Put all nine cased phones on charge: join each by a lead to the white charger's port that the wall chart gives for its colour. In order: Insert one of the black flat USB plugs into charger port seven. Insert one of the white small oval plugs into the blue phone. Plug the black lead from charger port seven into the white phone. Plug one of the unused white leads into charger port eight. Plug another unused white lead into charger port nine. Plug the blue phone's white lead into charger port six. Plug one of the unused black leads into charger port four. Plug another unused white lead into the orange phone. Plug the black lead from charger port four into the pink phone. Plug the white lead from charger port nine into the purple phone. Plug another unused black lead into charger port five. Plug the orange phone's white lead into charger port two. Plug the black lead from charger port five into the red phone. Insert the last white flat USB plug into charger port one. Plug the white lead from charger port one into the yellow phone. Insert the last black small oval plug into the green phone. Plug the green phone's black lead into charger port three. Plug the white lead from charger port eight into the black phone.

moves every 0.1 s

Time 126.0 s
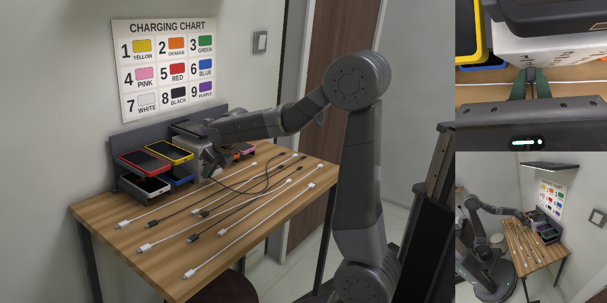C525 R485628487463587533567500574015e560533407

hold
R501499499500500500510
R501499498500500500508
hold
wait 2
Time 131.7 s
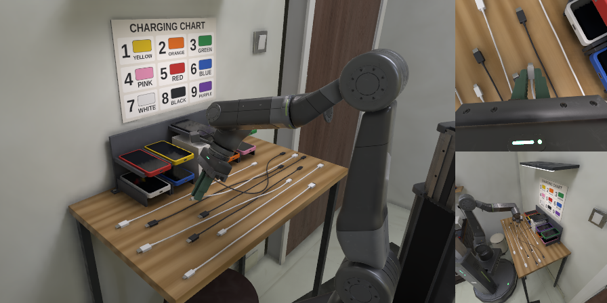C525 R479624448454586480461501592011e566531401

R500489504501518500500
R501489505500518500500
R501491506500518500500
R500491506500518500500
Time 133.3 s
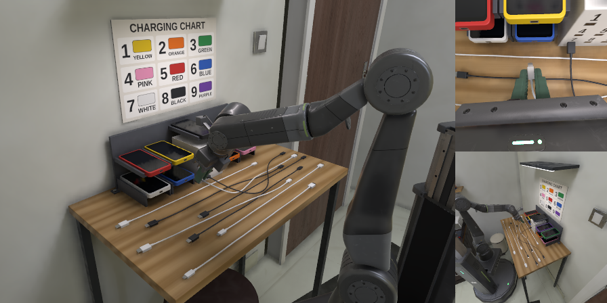C525 R480619464461587532563500577011e571531396

R486519518
R483515517
R489509510
hold
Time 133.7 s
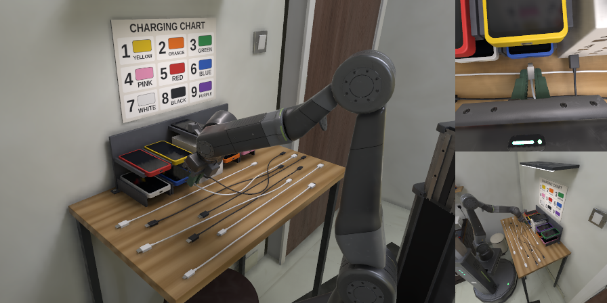C525 R474626471463587533567500574011e561532401

hold
hold
R498499502
R496499505500501500500
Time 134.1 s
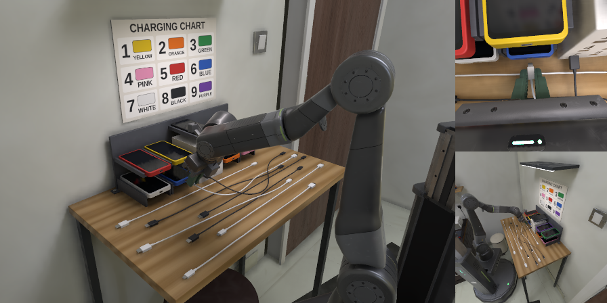C525 R474626471463587533567500574011e560532402

R495499505
R495499504
R495499504
R494499505
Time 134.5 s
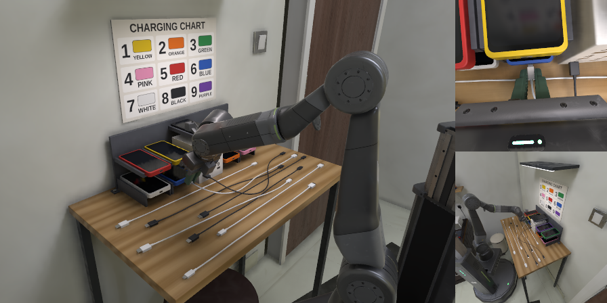C525 R472626473464587533568500574011e558533403

R492500507
R492500507
R492499507
R493499506
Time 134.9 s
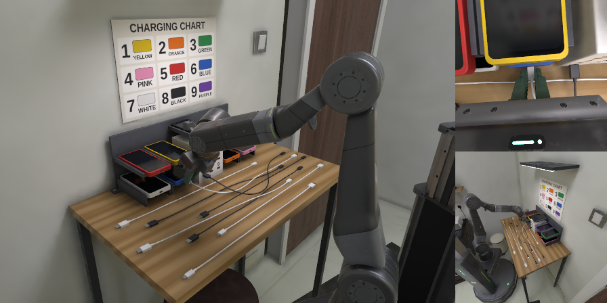C525 R471626474465588532568500574011e556533404

R497499502
R501500499
R502500498
hold
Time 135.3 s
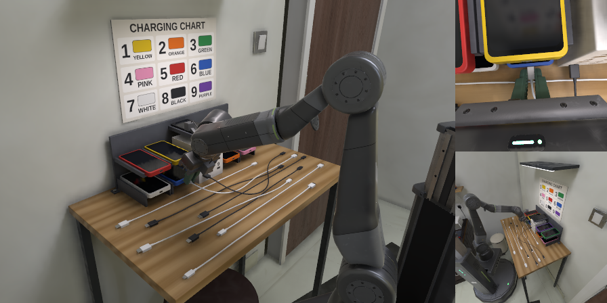C525 R472626474463587533567500574011e558533403

hold
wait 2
R501499498
hold
R501499498
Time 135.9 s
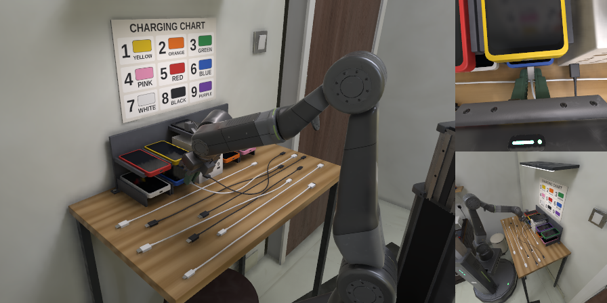C525 R472626473463587533568500574011e558533403

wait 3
R501499499500500500510
R501499499500500500508
hold
hold
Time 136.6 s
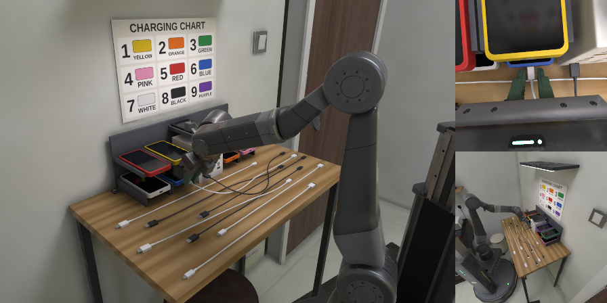C525 R472626473463587533568500574019e558533403

hold
hold
R508492500500502500500
R522478501500507500500
R533473507500512500500
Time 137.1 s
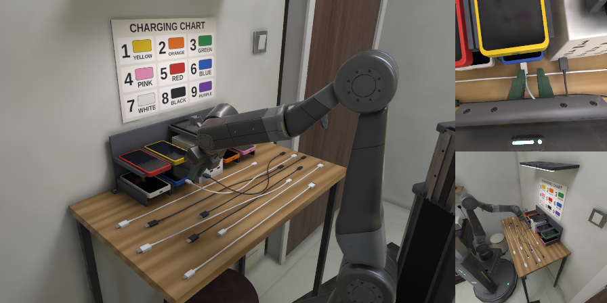C525 R476622474465587535571500571019e562532401

R538480515500516500500
R538489522500518500500
R537493525501519500500
R537496527501519499500
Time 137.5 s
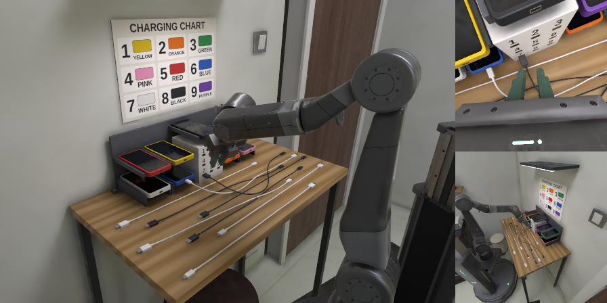C525 R494615484476587544588500547019e569531398

R537498528500519499500
R537499529500519500500
R536500529500519500500
R535500529501519499500
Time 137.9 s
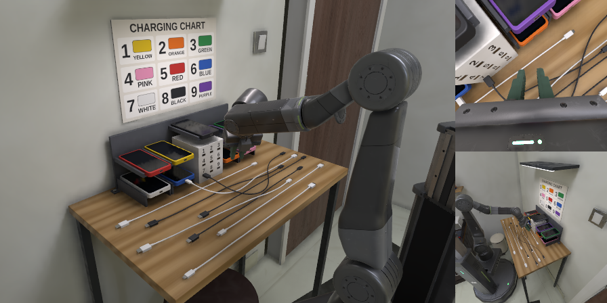C525 R510615497490587548598501520019e569531401

R534501530501520499500
R533500531501519500500
R533500531500519500500
R533500531500519499500
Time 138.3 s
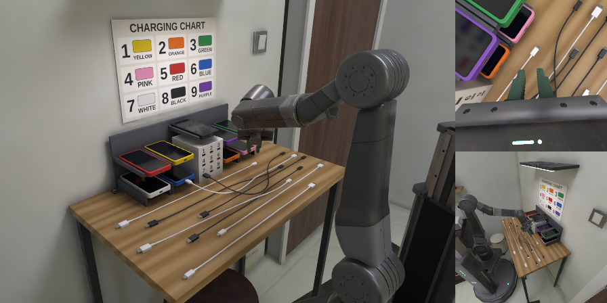C525 R523615509502587549600500495019e567532407

R532500532501519499500
R531500533501519500500
R530501533500519500500
R530502534500519499500
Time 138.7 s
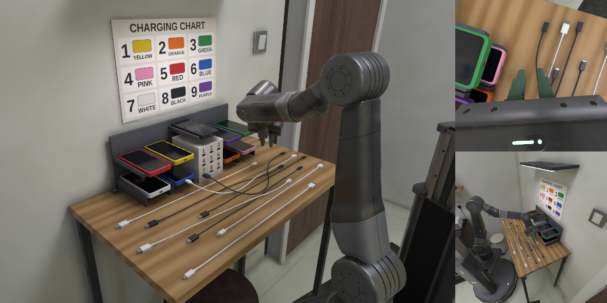C525 R537616524516587546594500467019e562535417

R530502533501519499500
R529505533501519500500
R529508532500519500500
R526512528500516499500
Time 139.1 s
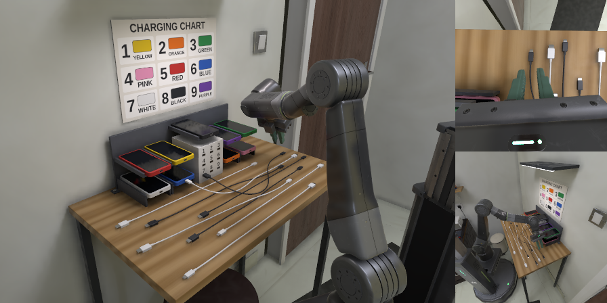C525 R551619540531587538579500438019e559540432

R521517522501511499500
R513515514501506500500
R506507506
hold
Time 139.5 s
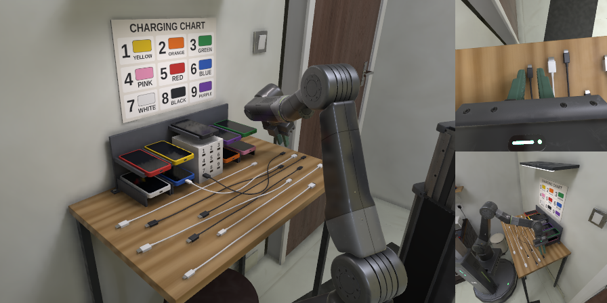C525 R556624546534587536574500432019e558544440

hold
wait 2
R499499499
R498499499
hold
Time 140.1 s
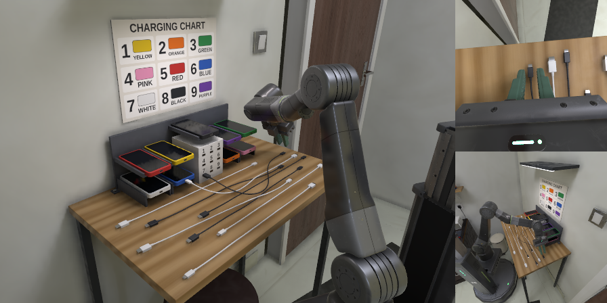C525 R555624546534587537574500433019e558544440

hold
hold
R500513502500502500500
R501524504500504500500
R501523503
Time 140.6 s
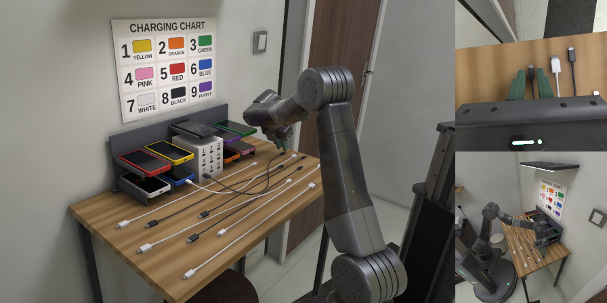C525 R555631547535587535571499430019e557546443

R500513500
R500508499
R500506499
hold
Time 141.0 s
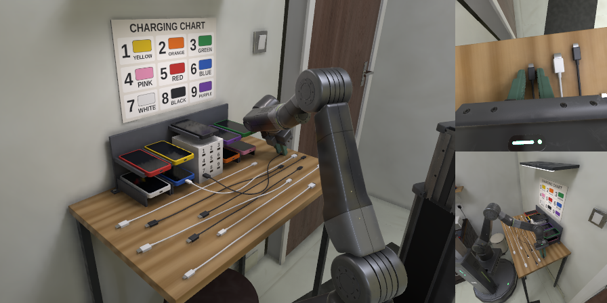C525 R555634547535587535571500430019e556547445

R500500499500500500503
R500500499500500500481
hold
hold
hold
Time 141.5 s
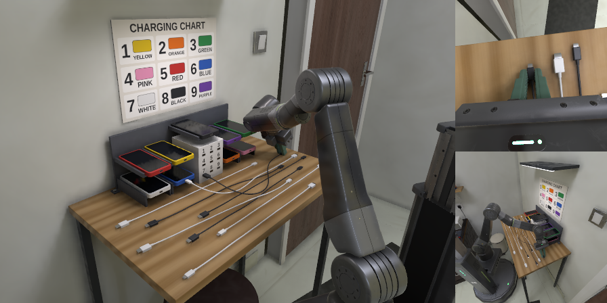C525 R555634547535587536572500430011e556547445

hold
hold
hold
hold
R496484486500494500500
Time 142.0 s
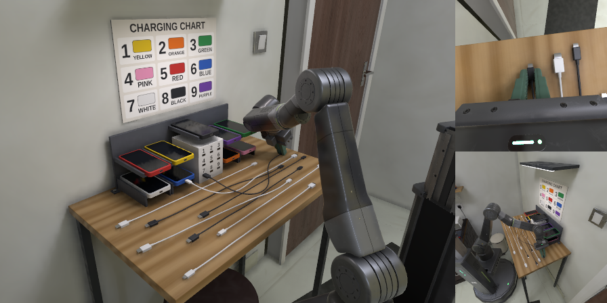C525 R555634547535587535572500430011e556547445

R491468472500488500500
R484465461501484500500
R477476458500483500500
R473484456499482500500
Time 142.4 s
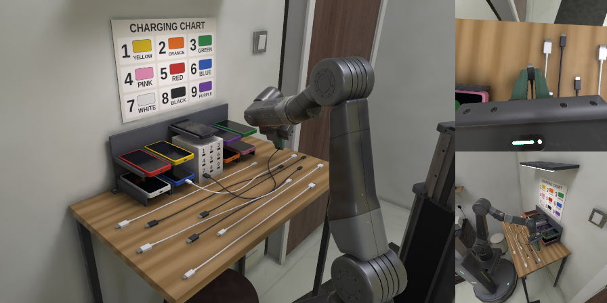C525 R550623535528586542583500445011e561538427

R471487455499482500500
R470489454500482500500
R470491454500481500500
R469493455499481500500
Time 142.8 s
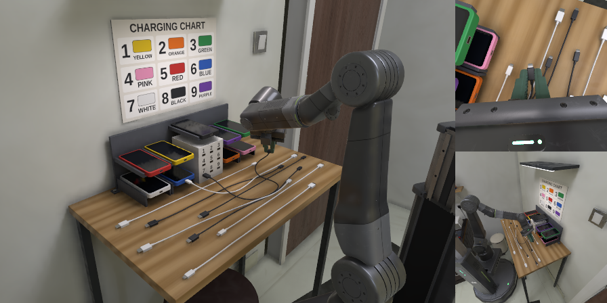C525 R536617513514586548596499473011e567532409

R467494456499482501500
R465495457499482501500
R464496457500481500500
R462497458500481500500
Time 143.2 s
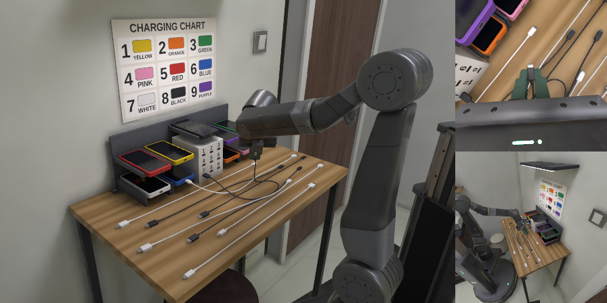C525 R521615494500586550600499501011e574530397

R461498459499481501500
R459499461499481501500
R458500461499481501500
R457501462499481500500
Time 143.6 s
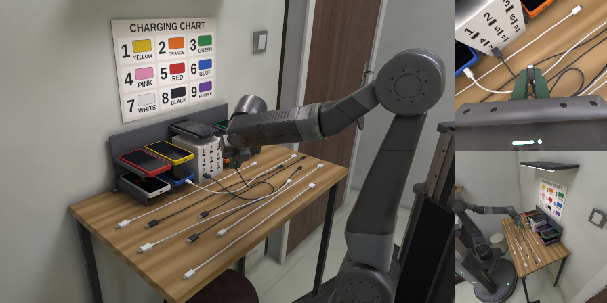C525 R504615476486587548596500529011e577530393

R456502464500481500500
R454503465500481501500
R453504466499481501500
R453505467499481500500
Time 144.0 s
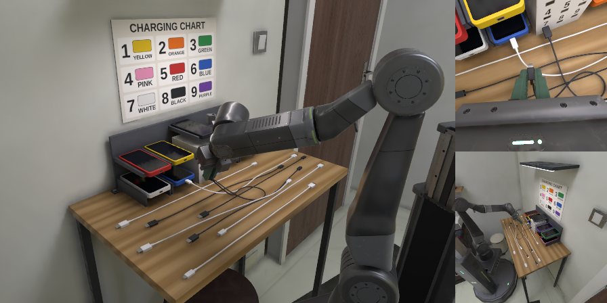C525 R488616463475587543586499551011e574530394

R453507468499481500500
R453511474499484501500
R455516482500488501500
R463518498500493501500
